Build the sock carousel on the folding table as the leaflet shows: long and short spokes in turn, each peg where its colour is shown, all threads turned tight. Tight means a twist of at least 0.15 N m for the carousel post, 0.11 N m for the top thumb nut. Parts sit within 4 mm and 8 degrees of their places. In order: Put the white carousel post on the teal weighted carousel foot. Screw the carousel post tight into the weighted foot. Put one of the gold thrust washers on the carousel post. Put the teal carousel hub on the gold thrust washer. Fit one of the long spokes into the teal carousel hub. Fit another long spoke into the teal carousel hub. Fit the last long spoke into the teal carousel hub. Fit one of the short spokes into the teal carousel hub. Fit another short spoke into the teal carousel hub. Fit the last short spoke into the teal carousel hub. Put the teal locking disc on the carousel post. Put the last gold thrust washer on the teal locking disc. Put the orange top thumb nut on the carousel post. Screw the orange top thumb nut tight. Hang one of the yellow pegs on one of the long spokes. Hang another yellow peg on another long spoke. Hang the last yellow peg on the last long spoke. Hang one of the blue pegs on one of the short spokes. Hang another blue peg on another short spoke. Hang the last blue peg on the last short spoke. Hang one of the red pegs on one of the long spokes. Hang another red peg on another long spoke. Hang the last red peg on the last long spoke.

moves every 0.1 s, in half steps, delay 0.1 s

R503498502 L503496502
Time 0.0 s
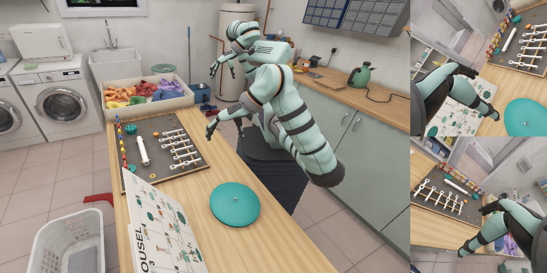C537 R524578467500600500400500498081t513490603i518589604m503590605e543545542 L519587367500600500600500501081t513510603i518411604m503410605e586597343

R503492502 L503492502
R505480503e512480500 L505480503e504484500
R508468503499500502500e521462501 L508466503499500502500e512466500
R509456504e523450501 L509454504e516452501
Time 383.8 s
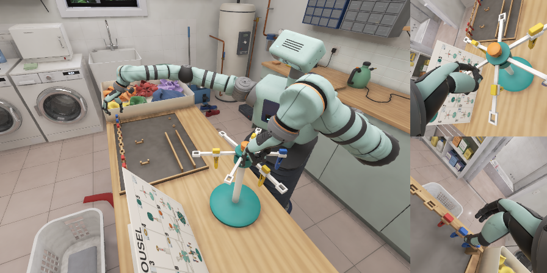C537 R391627464501600500409501459042t513512605i518566605m503567605e480588502 L541588338530595494593469481000t528435579i524408602m504466554e611577344

R501508498
hold
hold
hold
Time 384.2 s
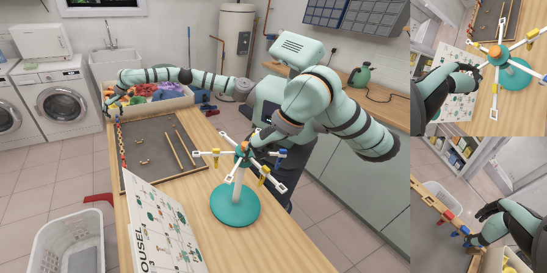C537 R391630464500600501409500459042t513512605i518566605m503567605e480590502 L542585338530595494593469481000t528435579i524408602m504466554e611574345

hold
R507496499
R508496497
hold
hold
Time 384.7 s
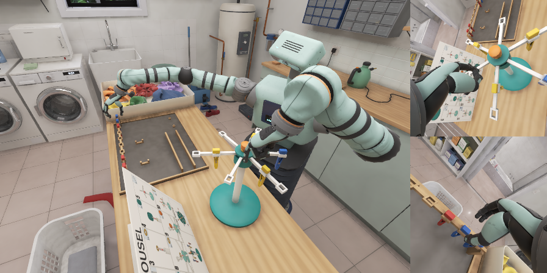C537 R391630464500600501409500459042t513512605i518566605m503567605e480590502 L542585338530595494593469481000t528435579i524408602m504466554e611574345

hold
R504512500t500506500i500495500m500495500
R504530500497502501500
R504530500i500495500m500495500
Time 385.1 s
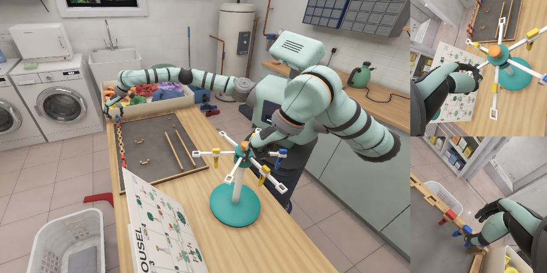C537 R391633464500600500408500460035t513516605i518563605m503563605e480591503 L542585338530595494593469481000t528435579i524408602m504466554e611574345

R504520500t499505500i500496500m500495500
R505510498i500496500m500495500
R505504498t500504500i500496500m500495500
Rt500504500i500496500m500495500
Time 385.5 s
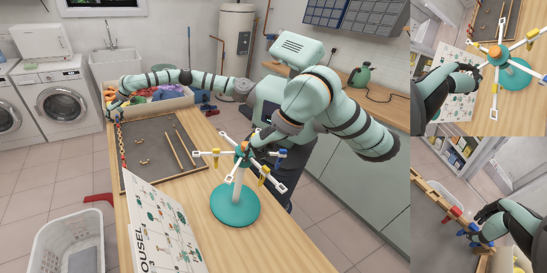C537 R391637463500600500408500460025t513520605i518558605m503557605e480592504 L542585338530595494593469481000t528435579i524408602m504466554e611574345

Rt500505500i500496500m500495500
Rt500505500i500496500m500495500
Rt500505500i500496500m500495500
Rt500505500i500496500m500495500
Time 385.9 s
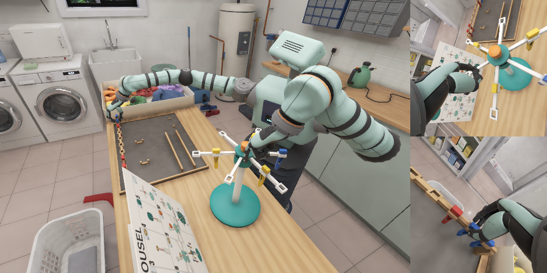C537 R391637463500600500408500460015t513525605i518554605m503552605e480592504 L542585338530595494593469481000t528435579i524408602m504466554e611574345

Rt500505500i500496500m500495500
Ri500495500m500494500
Rt500500499i500495500m500500499
Rt500504499i500499500m500498499
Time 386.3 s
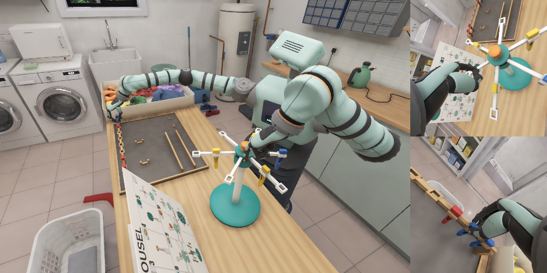C537 R391637463500600500408500460009t513528605i518550606m503549607e480592504 L542585338530595494593469481000t528435579i524408602m504466554e611574345

Rt501509497i500497498m500497498
Rt501514496i500496498m500495498 L504496500
Ri500494498
R504492500
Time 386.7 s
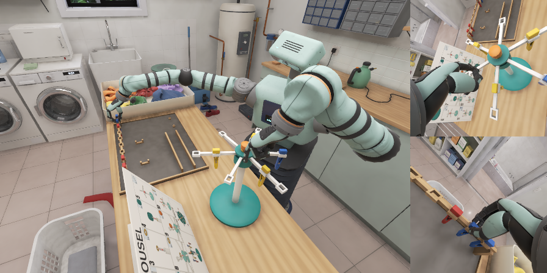C537 R391637463500600500408500460007t513529605i518550605m503549606e480592504 L542585338530595494593469481000t528435579i524408602m504466554e611574345

R504474500i499494498m501494498
R504452500
R504426500
R504404502
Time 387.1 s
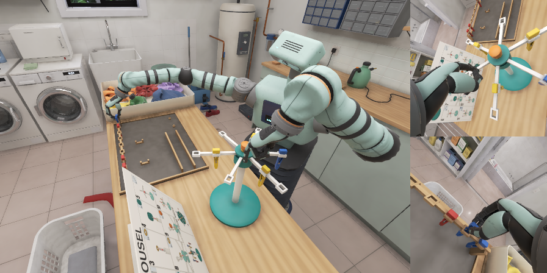C537 R391630463500600500408500460007t513529605i517550605m504549606e480591503 L542585338531595494593469481000t528435579i524408602m504466554e611574345

R506388501
R512382495
R537392476499500502500e509454491
R565408455498498504500 L504498500
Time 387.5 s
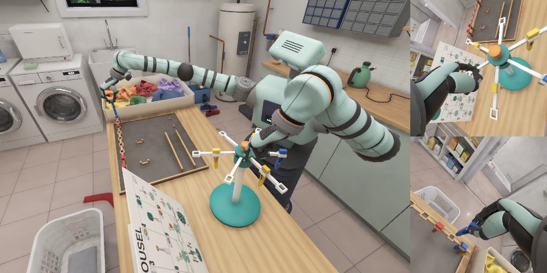C537 R394604461499600499408499460007t513529605i517550605m504548606e481581499 L542585338531595494593469481000t528435579i524408602m504466554e611574345

R588432441497498505500
R600452430496498507500
R606462423496496507500
R607466422497496505500
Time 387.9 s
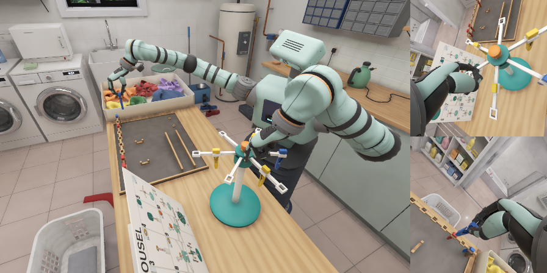C537 R414592447493600497409493458007t513529605i517550605m504548606e485576510 L542585338531595494593469481000t528435579i524408602m504466554e611574345

R605466421496496504500
R605466421496496504500
R606464423496498504500e499478475
R606464423496498504500
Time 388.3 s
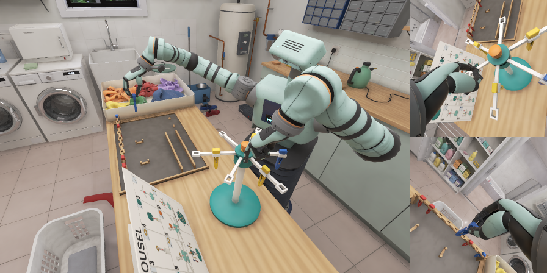C537 R434586432489599494411488457007t513529605i517550605m504548606e486574510 L542585338531595494593469481000t528435579i524408602m504466554e611574345

R607466421497496505500
R607466421497496505500
R606466423496496504500
R606466423496496504500
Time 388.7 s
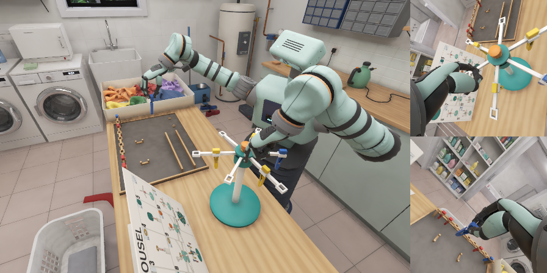C537 R457579415484598491412482456007t513529605i517550605m504548606e486568501 L542585338531595494593469481000t528435579i524408602m504466554e611574345

R607466426497496505500
R607466429497498505500
R612472433496498507500
R617480440496496509500
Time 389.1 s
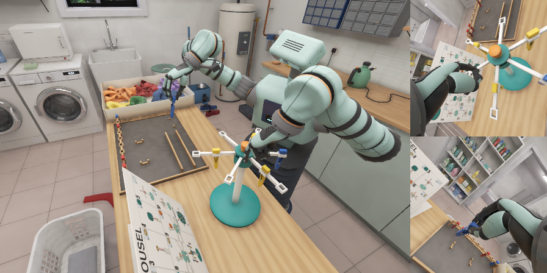C537 R480572399480597489414477455007t513529605i517550605m504548606e488560486 L542585338531595494593469481000t528435579i524408602m504466554e611574345

R624486450496496509500
R625492460496496509500
R626498467496496509500
R619504472495496506500
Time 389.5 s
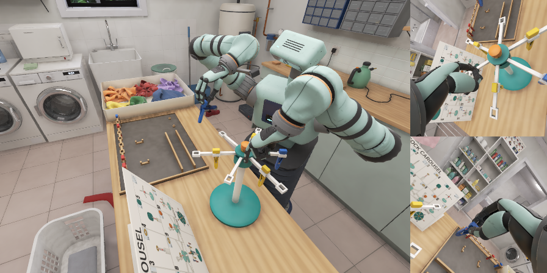C537 R507570389473595485417469453007t513529605i517550605m504548606e498549472 L542585338530595494593469481000t528435579i524408602m504466554e611574345

R585520482496496504500
R547532490
R519522498
R504506502
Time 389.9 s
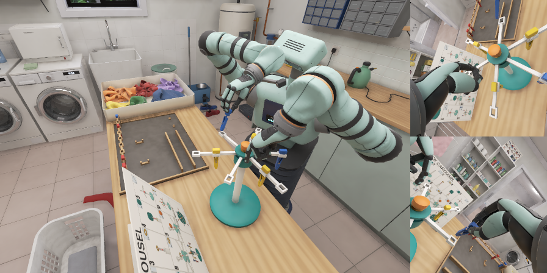C537 R523576385470594482419465453007t513529605i517550605m504548606e508542463 L543585337530595494593469481000t528435579i524408602m504466554e611574345

hold
hold
hold
hold
